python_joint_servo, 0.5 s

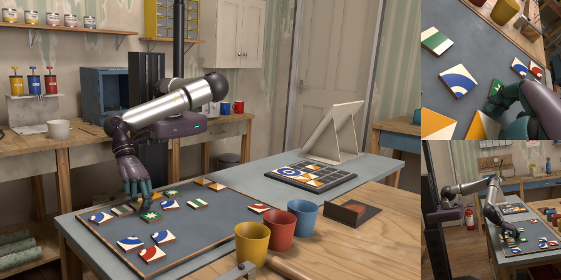R joints 9 81 -72 99 -59 -82 70, 433 -366 888, 1 0 -100, 100 -8 1, 50, tips 15 15 124, 24 80 125, 6 81 125, -10 41 65, -22 39 59. Torso joints 739. Base. Camera 1239 -850 1311, -71 66 -24, 68 73 3
arm.servo_j([0.150, 1.422, -1.264, 1.729, -1.024, -1.428, 1.226])
arm.gripper.move(0.050)
arm.move_thumb(0.015, 0.015, 0.124)
arm.move_index(0.024, 0.080, 0.125)
arm.move_middle(0.006, 0.081, 0.125)
arm.move_ring(-0.010, 0.041, 0.065)
arm.move_little(-0.022, 0.039, 0.059)
torso.move(0.739)
base.move(0.000, 0.000, 0.000)

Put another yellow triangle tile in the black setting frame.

arm.servo_j([0.153, 1.432, -1.251, 1.726, -1.012, -1.420, 1.217])
arm.gripper.move(0.029)
arm.move_thumb(0.015, 0.020, 0.125)
arm.move_index(0.024, 0.073, 0.126)
arm.move_middle(0.006, 0.075, 0.125)
arm.move_ring(-0.010, 0.040, 0.066)
arm.move_little(-0.021, 0.039, 0.060)
